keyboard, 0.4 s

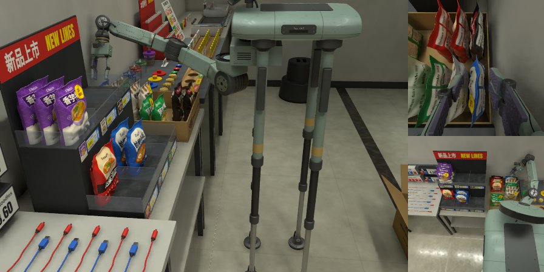R -501 564 1752, -7 86 -50, -99 0 13, 46. Base. Camera 1568, -1 46 89, 100 3 0

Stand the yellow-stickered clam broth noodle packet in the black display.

B 0 -12 0.0
